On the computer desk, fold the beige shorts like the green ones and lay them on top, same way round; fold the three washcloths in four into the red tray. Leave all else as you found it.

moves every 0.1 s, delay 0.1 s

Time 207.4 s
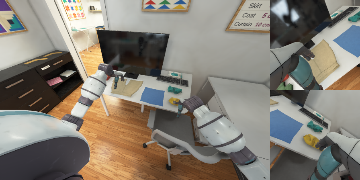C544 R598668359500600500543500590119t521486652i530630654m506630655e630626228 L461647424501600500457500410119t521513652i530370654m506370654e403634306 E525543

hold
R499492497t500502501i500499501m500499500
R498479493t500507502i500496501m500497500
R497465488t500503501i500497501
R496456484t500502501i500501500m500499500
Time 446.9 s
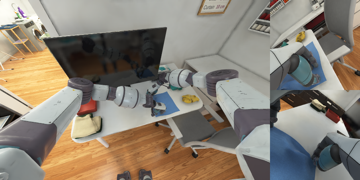C549 R546697396500600500403500474000t520561649i529570654m506566652e607579324 L558695346505600502406505466025t521466654i530421655m506420655e428592320 E495548

L500492504499484503500t500497499
L499494505499484503500
L499497505499483502500
L498500505499483501500e500517490
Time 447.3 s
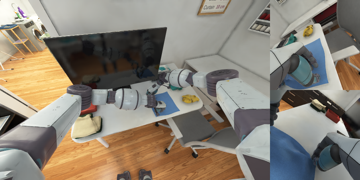C549 R546697396500600500403500474000t520561649i529570654m506566652e607579324 L557692348501600500416501446021t521463653i530421655m506422655e426601316 E495548

L498501505500483502500
L498500505500484502500
L499501503499484502500
L499503503499484502500
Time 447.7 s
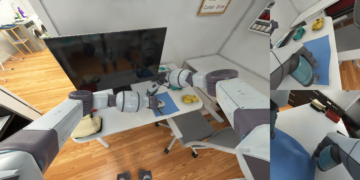C549 R546697396500600500403500474000t520561649i529570654m506566652e607579324 L556692350499600498431498428021t521463653i530421655m506422655e428607313 E495548

L500507502499488501500
L500512500500493501500
L499510500
hold
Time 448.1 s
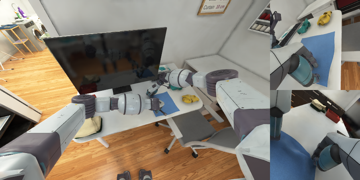C549 R546697396500600500403500474000t520561649i529570654m506566652e607579324 L556696350498600497440497420021t521463653i530421655m506422655e430611310 E495548

hold
hold
R501499497 L502500496e501498502
R502497495 L503500493
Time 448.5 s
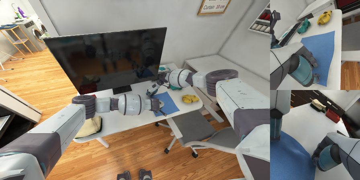C549 R546697396500600500403500474000t520561649i529570654m506566652e608579324 L556696350498600498440497420021t521463653i530421655m506422655e430611310 E495548

R503496490 L503500489
R503498486 L504501486
R504500484 L504500485
R505500485 L504500485
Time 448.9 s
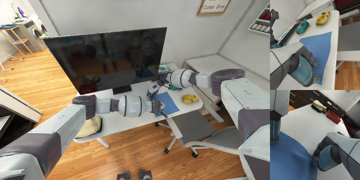C549 R547696391500600501403500474000t520561649i529570654m506566652e613577322 L557696345498600498440497420021t521463653i530421655m506422655e431613309 E495548

R504499485 L504500484
R504500484e513493494 L504501484e502503498
R504500484 L504500484
R504499485 L504500485
